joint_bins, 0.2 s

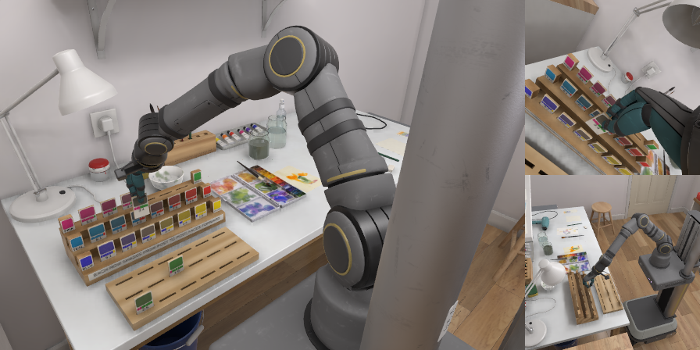R joints 21 41 39 96 -71 28 63, 592 83 159, -1 0 -100, 100 -2 -1, 0, tips 13 33 104, 18 46 105, 4 45 105. Torso joints 563. Base. Camera -129 366 634, 64 -59 -49, -67 -75 2

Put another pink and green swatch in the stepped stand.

134 152 142 86 143 147 86 0 128 128 128 128 128 128 128 128 128 128 128 128 128
